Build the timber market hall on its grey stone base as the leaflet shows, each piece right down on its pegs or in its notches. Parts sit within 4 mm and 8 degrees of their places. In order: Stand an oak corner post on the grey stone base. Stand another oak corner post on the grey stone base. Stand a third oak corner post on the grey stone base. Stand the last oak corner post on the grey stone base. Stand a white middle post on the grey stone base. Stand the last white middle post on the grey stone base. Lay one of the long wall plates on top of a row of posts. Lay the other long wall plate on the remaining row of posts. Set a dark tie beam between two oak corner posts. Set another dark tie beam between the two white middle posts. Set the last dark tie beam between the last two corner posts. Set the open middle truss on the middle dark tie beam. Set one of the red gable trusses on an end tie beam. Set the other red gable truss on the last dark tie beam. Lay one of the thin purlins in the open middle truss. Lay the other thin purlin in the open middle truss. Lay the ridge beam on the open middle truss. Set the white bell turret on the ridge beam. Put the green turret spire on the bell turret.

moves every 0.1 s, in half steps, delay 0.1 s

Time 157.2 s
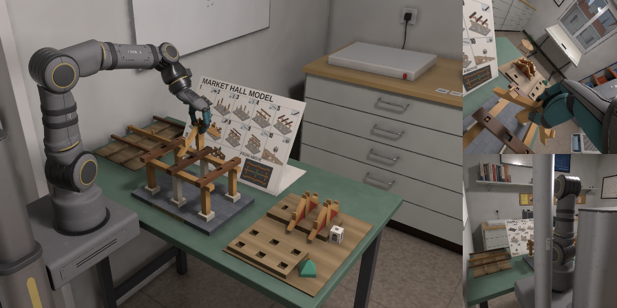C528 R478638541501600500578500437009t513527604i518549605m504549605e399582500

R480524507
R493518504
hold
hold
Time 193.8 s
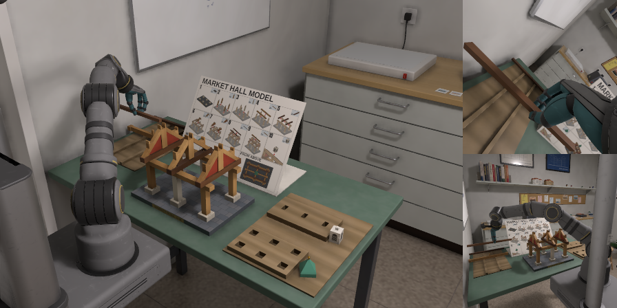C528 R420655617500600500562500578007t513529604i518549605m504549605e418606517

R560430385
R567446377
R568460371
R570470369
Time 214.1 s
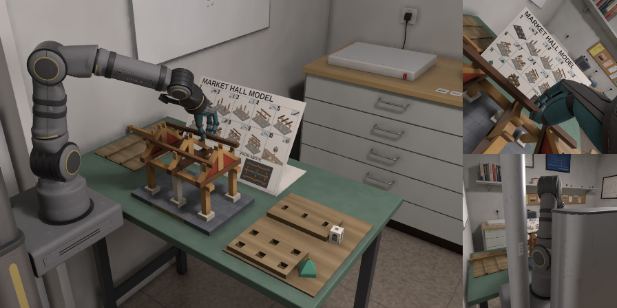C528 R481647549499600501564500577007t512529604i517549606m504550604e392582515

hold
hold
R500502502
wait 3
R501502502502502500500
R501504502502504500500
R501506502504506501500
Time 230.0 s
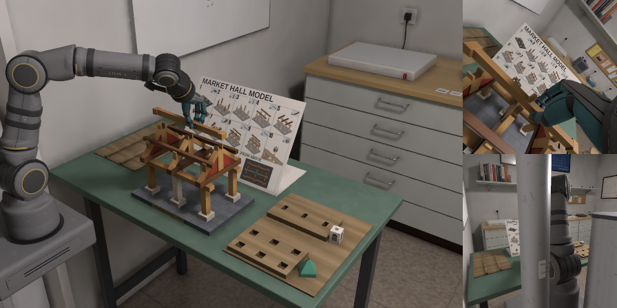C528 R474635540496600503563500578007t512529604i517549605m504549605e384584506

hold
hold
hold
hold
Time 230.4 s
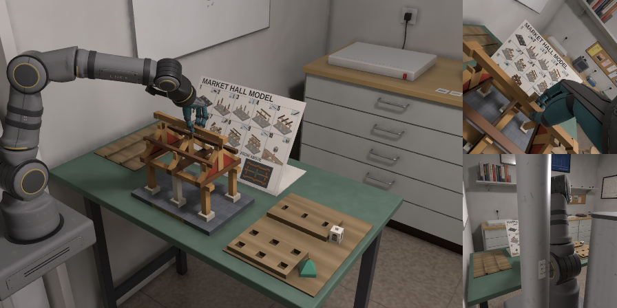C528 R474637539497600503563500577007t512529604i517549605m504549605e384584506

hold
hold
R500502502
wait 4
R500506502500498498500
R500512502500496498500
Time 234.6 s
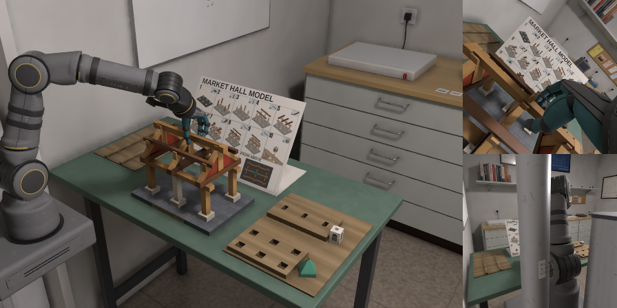C528 R474644540497600505562498578037t513514605i518564606m504564606e385585506

R502496500
R502488500
R502474500
R505450505
R509430513500498500500e501502511
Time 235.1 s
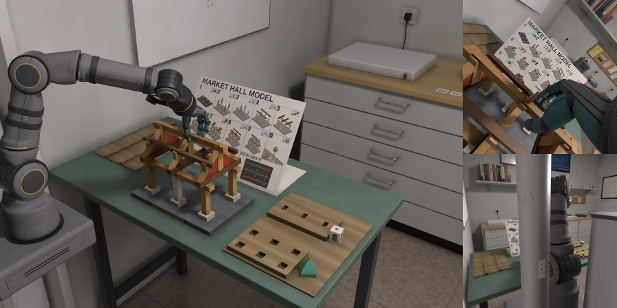C528 R474642540497600505562498578037t513514605i518564606m504564606e385585506

R523428531499496498500e517512529
R538442553497494497500
R558472581497492497500
R571500601496492499500
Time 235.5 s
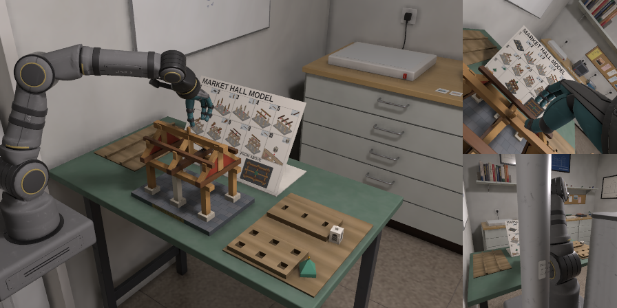C528 R478632545498600504560498580037t513514605i518564606m504564606e387586509

R574522608497490497500
R569532602497492497500
R556532580499494498500
R541526558
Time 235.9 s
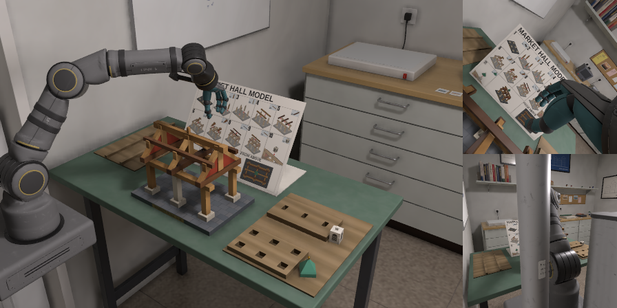C528 R489634560498600501557500582037t513514605i518564606m504564606e399595520

R524516535
hold
R504502507
hold
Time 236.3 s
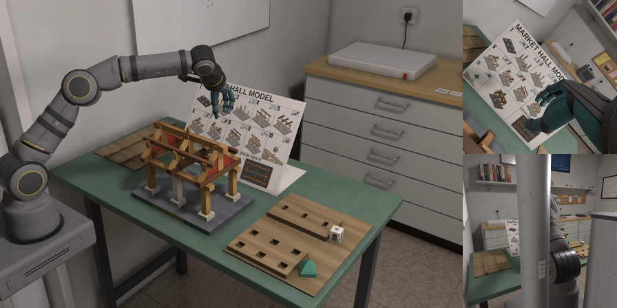C528 R493637566499600501556500583037t513514605i518564606m504564606e406601523

hold
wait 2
B499495500
B497487500
B496477500
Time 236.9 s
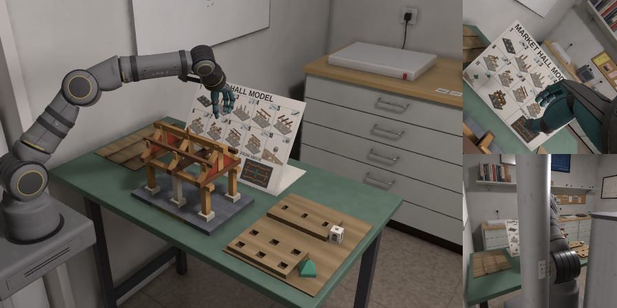C528 R493637566499600501556500583037t513514605i518564606m504564606e406602523

B494467500
B492458500
B491450500
B490444500
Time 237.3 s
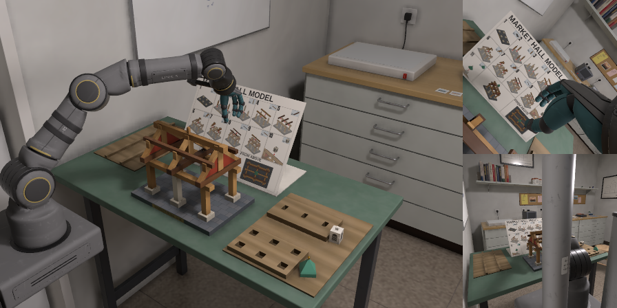C528 R501637557499600501556500583037t513514605i518564606m504564606e415602513

B488438500
B487433500
B487430500
B487428500
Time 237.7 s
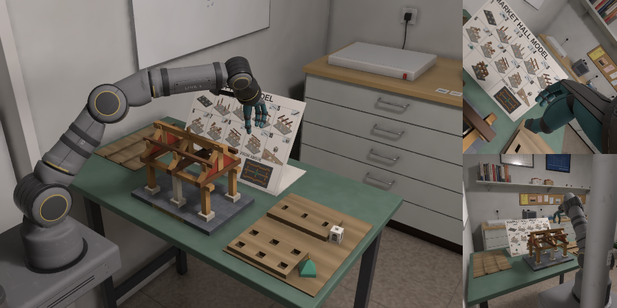C528 R517637537499600501556500583037t513514605i518564606m504564606e431602494

B486428500
B486429499
B487432499
B488435500
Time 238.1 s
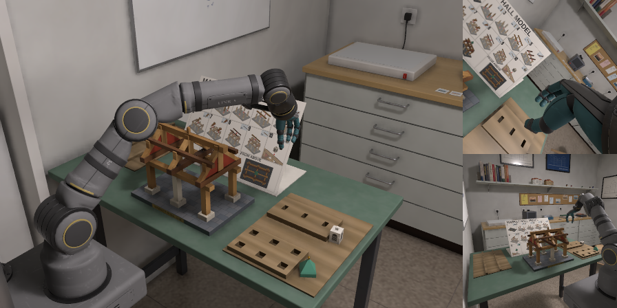C528 R537637514499600501556500583037t513514605i518564606m504564606e451602471

B489441500
B490447500
B492455500
B493463500
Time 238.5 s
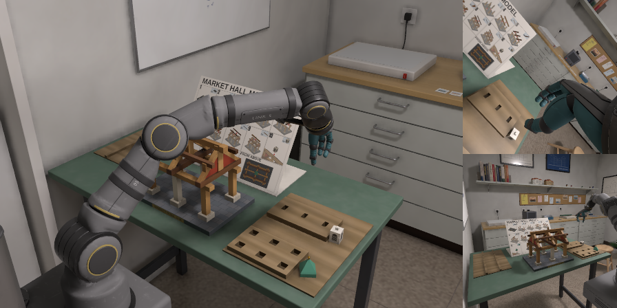C528 R554637495499600501556500583037t513514605i518564606m504564606e467602452

B495472500
B497482500
B499492500
hold
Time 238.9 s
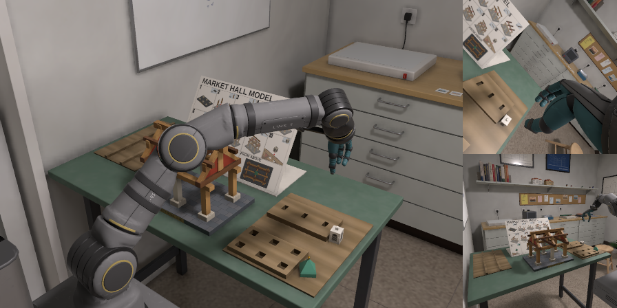C528 R562637485499600501556500583037t513514605i518564606m504564606e475602443

hold
hold
hold
R507510506
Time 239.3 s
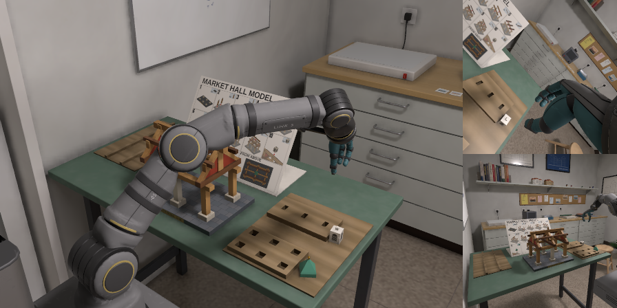C528 R562637485499600501556500583037t513514605i518564606m504564606e475602442

R513524514
R521550522500498500500
R527574525498496500500
R527600525499494498500
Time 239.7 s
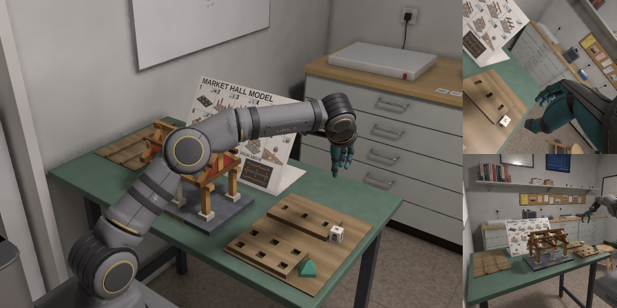C528 R564641487499600501556500583037t513514605i518564606m504564606e477603443

R523620522
R516634517
R510638511498498500500
R505630505
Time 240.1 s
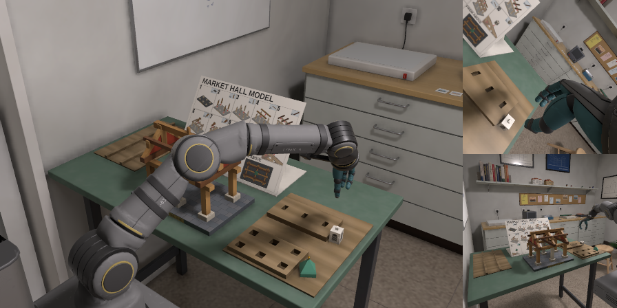C528 R568660491500600500554500584037t513514605i518564606m504564606e481609446

R501616502
R500592500e509522513
R500566498e506518510
R500540498
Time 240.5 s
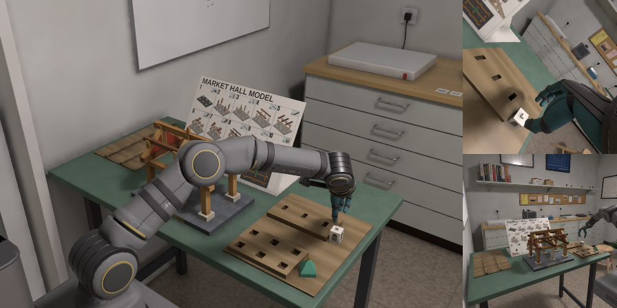C528 R568677491500600499553501585037t513514605i518564606m504564606e483613448

R500518500
hold
hold
hold
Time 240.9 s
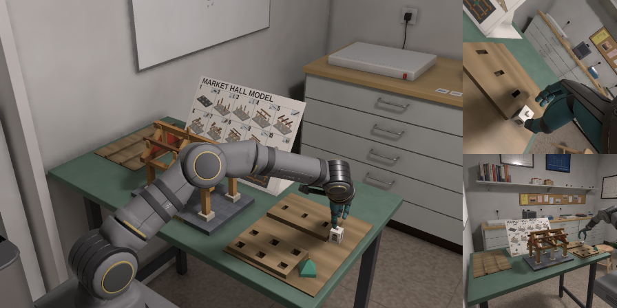C528 R568681491500600500553501585037t513514605i518564606m504564606e483615449

R500514500
R500528500
R500544500
R500550500502500499500
R500542500
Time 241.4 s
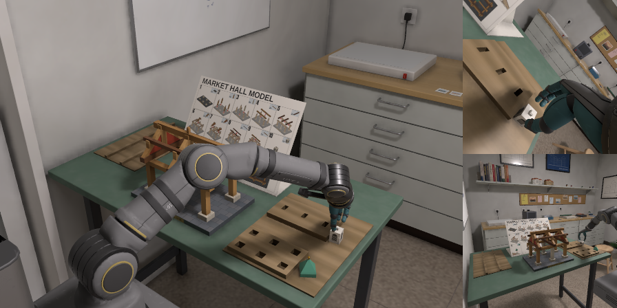C528 R568683491500600499553501585037t513514605i518564606m504564606e484616449

R500532500
R500518500500500500500
R500508500
hold
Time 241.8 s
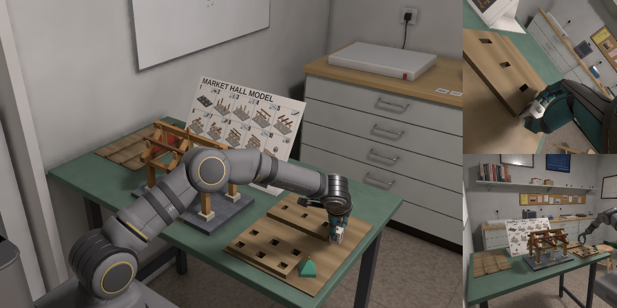C528 R568690491500600500553500585037t513514605i518564606m504564606e485617449

hold
R500500500t500503500i500496500m500496500
R500502500t500506500i500494500m500494500
Ri500494500
Rt500505500i500493500m500494500
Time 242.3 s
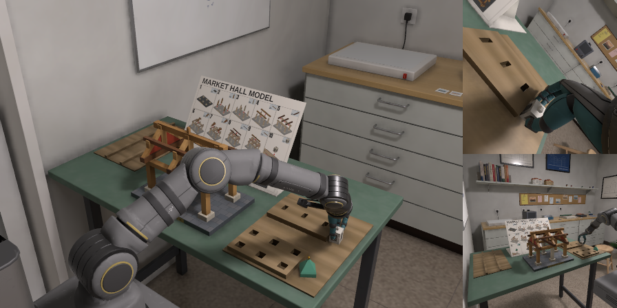C528 R568691491500600500553500585034t513516605i518562606m504562606e485618449

Rt500505500i500493500m500494500
Rt500501500i500498500m500499500
Rt500505499i499497499m500499499
R500498500t501510498i499495498m500498499
